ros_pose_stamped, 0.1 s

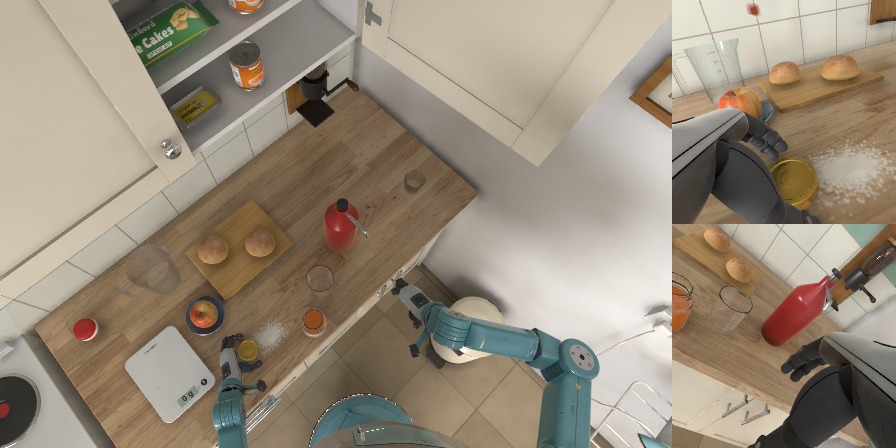R 426 -34 1097, 0 0 -100, 87 50 0, 85, tips 15 -3 125, 21 97 126, 4 97 125. L 321 394 929, 42 -33 -84, -72 -69 -9, 78, tips 15 0 125, 21 -93 125, 4 -93 125. Camera 181 155 2279, 37 0 -93, 3 -100 1
right_pose: {position: {x: 0.4258, y: -0.0340, z: 1.0971}, orientation: {x: -0.502, y: -0.865, z: 0.002, w: 0.001}}
right_gripper: {position: 0.0853}
right_thumb: {thumb_x: 0.0150, thumb_y: -0.0034, thumb_z: 0.1246}
right_index: {index_x: 0.0210, index_y: 0.0969, index_z: 0.1255}
right_middle: {middle_x: 0.0042, middle_y: 0.0969, middle_z: 0.1252}
left_pose: {position: {x: 0.3210, y: 0.3940, z: 0.9289}, orientation: {x: 0.877, y: -0.391, z: 0.270, w: 0.070}}
left_gripper: {position: 0.0779}
left_thumb: {thumb_x: 0.0153, thumb_y: -0.0001, thumb_z: 0.1245}
left_index: {index_x: 0.0211, index_y: -0.0932, index_z: 0.1252}
left_middle: {middle_x: 0.0043, middle_y: -0.0929, middle_z: 0.1252}

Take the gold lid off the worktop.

right_pose: {position: {x: 0.4257, y: -0.0340, z: 1.0971}, orientation: {x: -0.502, y: -0.865, z: 0.002, w: 0.001}}
right_gripper: {position: 0.0859}
right_thumb: {thumb_x: 0.0152, thumb_y: -0.0029, thumb_z: 0.1246}
right_index: {index_x: 0.0211, index_y: 0.0970, index_z: 0.1255}
right_middle: {middle_x: 0.0042, middle_y: 0.0974, middle_z: 0.1252}
left_pose: {position: {x: 0.3210, y: 0.3941, z: 0.9299}, orientation: {x: 0.877, y: -0.391, z: 0.270, w: 0.069}}
left_gripper: {position: 0.0694}
left_thumb: {thumb_x: 0.0153, thumb_y: -0.0051, thumb_z: 0.1245}
left_index: {index_x: 0.0211, index_y: -0.0872, index_z: 0.1252}
left_middle: {middle_x: 0.0043, middle_y: -0.0879, middle_z: 0.1252}
